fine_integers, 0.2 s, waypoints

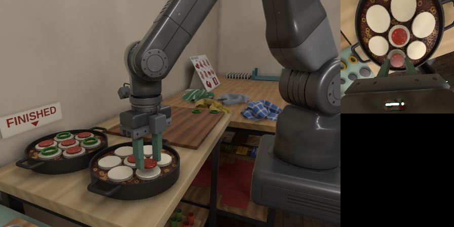R 390 207 67, 0 0 -100, -31 -95 0, 41. Base. Camera 140 616 320, 41 -87 -29, -91 -42 -1
38980,20694,6733,-31035,4862,16,4090,0,0,0

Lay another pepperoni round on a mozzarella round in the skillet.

38938,20852,5803,-31035,4858,19,4041,-7,11,0
